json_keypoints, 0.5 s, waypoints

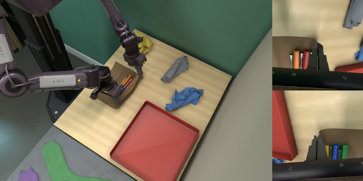R 448 -95 869, 33 -1 -95, -95 0 -33, 2. L 449 123 873, 32 0 -95, 95 0 32, 2. Base. Camera 799 -510 1957, -24 42 -88, 85 53 2
{"right": {"points": [408.5, -94.7, 982.4, 457.9, -95.4, 872.5, 437.1, -95.4, 865.4]}, "left": {"points": [410.7, 122.6, 987.0, 459.8, 122.7, 877.0, 439.1, 122.8, 869.9]}, "base": [0.0, 0.0, 0.000]}

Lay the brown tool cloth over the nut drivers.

{"right": {"points": [336.5, -94.1, 966.3, 408.4, -94.7, 869.7, 391.4, -94.7, 859.1]}, "left": {"points": [337.3, 122.4, 969.1, 411.1, 122.4, 873.6, 389.7, 122.4, 860.4]}, "base": [-0.1, -0.1, 0.000]}
